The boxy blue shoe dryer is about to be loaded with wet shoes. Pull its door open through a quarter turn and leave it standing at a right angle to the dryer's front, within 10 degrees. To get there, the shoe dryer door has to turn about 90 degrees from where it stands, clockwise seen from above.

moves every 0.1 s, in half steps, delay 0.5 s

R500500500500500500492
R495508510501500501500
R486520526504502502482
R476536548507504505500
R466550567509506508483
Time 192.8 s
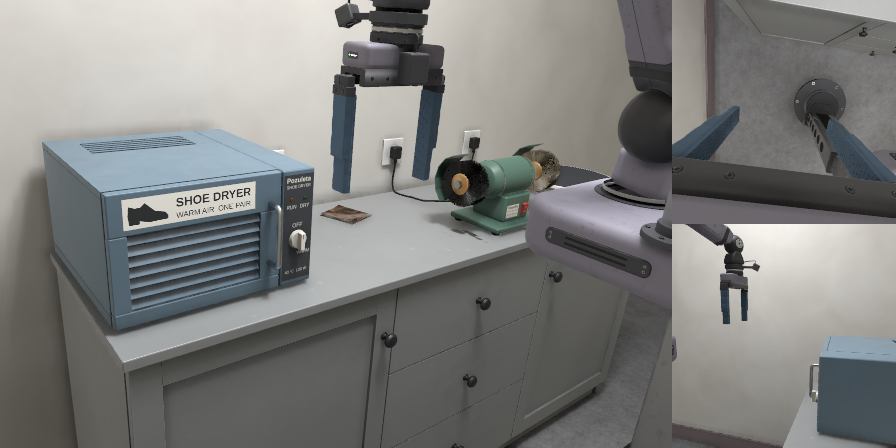C521 R519551430500600501580499560128e591461447

R463560579512506508500
R460562581512506508483
R458562583514506509500
R460562584514506509483
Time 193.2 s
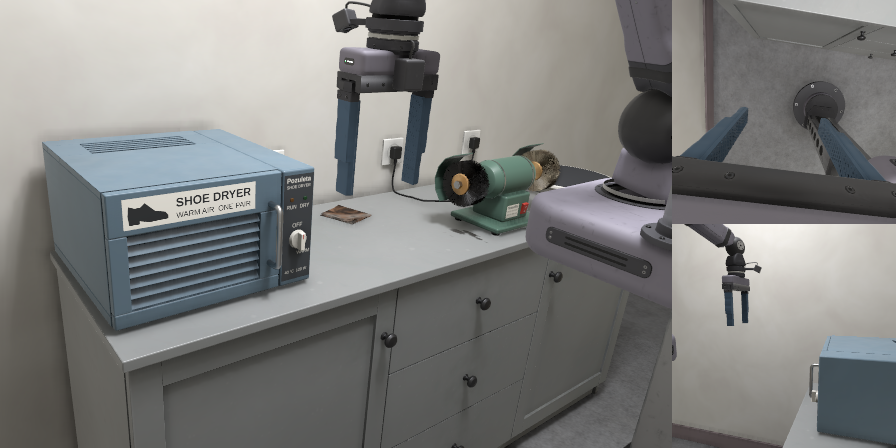C521 R517554434499600503580499560104e590461447

R458562583514508509500
R458562583514508509495
R458562583514506509500
R457560581514506509500
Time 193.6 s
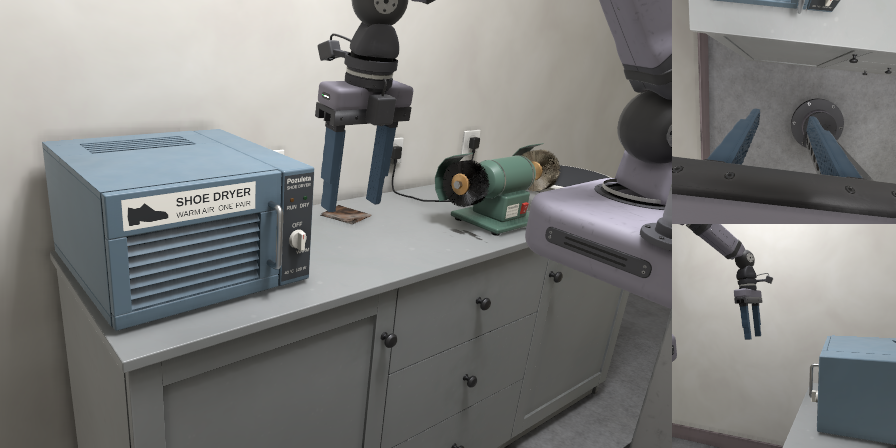C521 R510565448495599509583499556070e583464449

R459560577514506509500
R460556573511506509500
R465548560508504506500
R472536544
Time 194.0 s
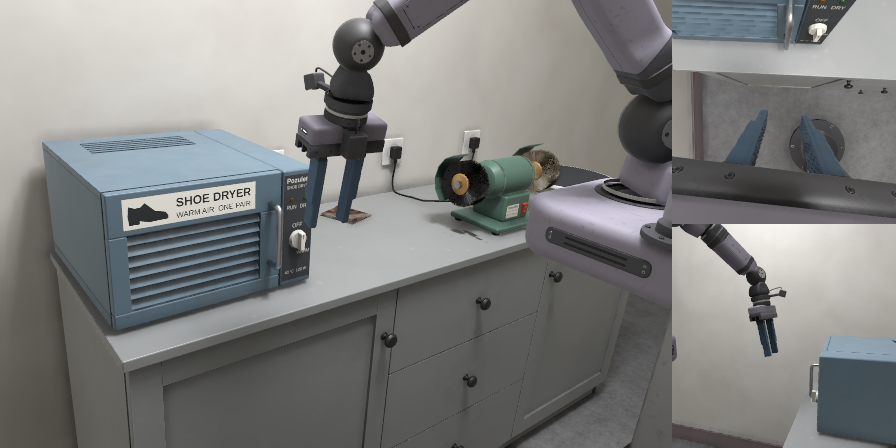C521 R500580468489597520586499551048e574470453

R483522526
R494508511
R499500501
hold
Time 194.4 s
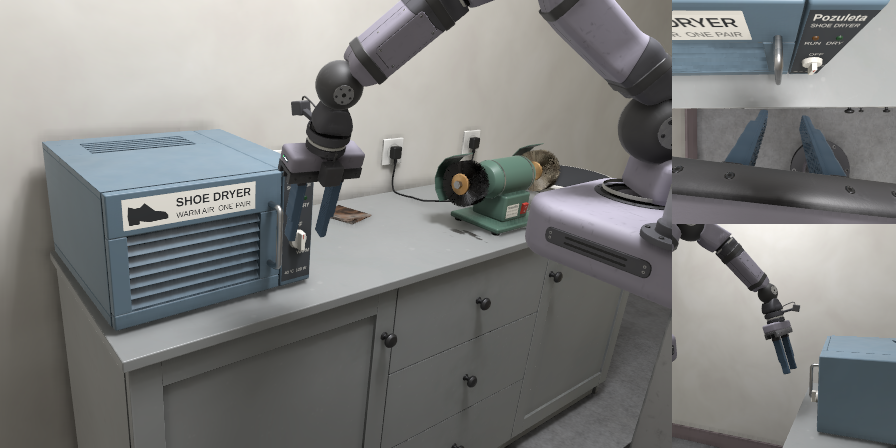C521 R491592485485595529588500547048e564479458

hold
hold
R487506509
R473516521
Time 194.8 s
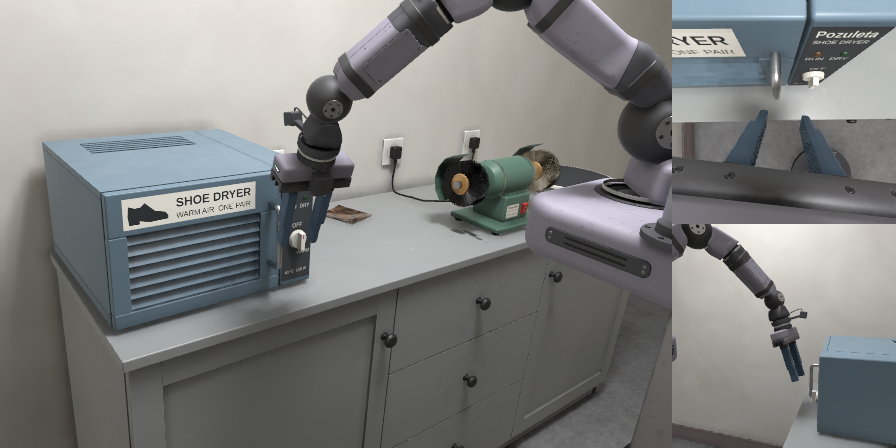C521 R488596489484594530588500547048e560484461

R466526531
R463530533500500500484
R471526528
R482520522
R491510511
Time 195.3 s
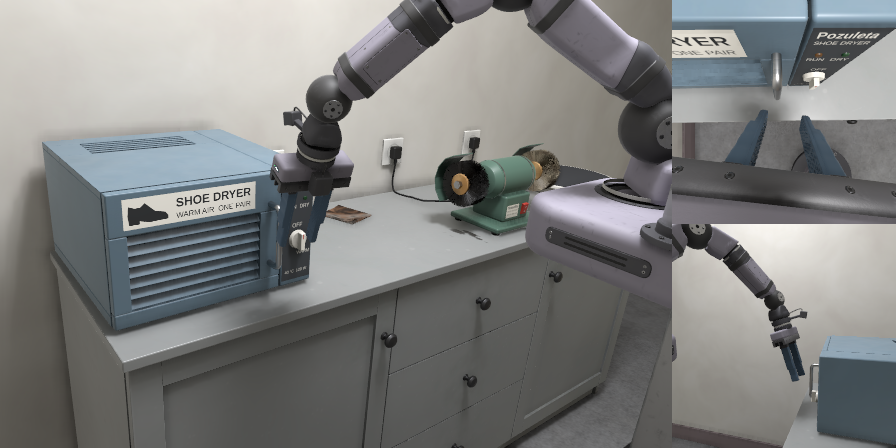C521 R488596489484594530588500547048e559485461

hold
hold
R500498500501500501468
hold
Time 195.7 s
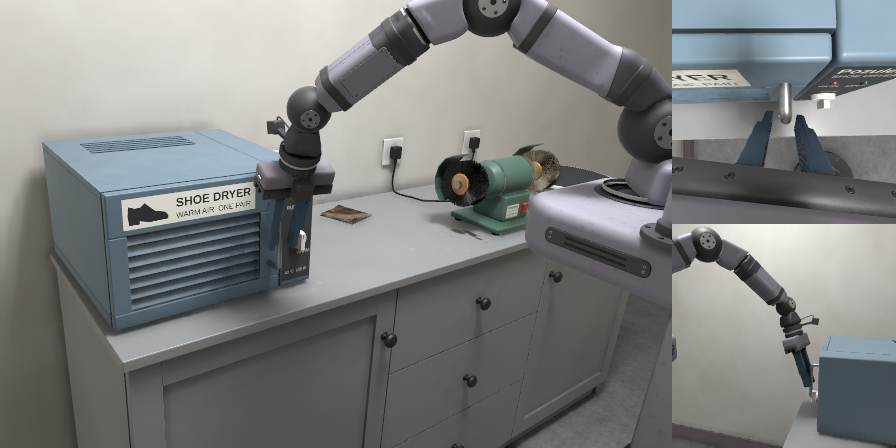C521 R480602496485594530588499547032e554494464

hold
hold
hold
hold
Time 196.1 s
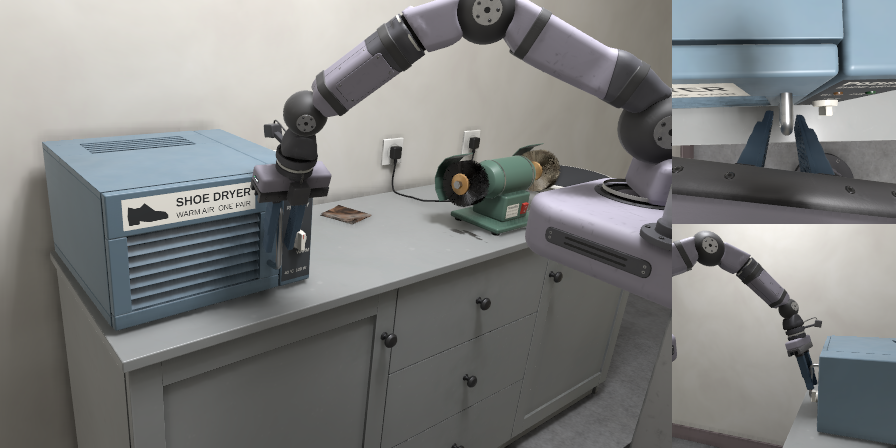C521 R479604497484594530588500547032e553495465

R505500488499498501500
R513500475501496501500
R524500452503494503500
R534500430504494504500
R532500418504492504500
R529500412504490504500
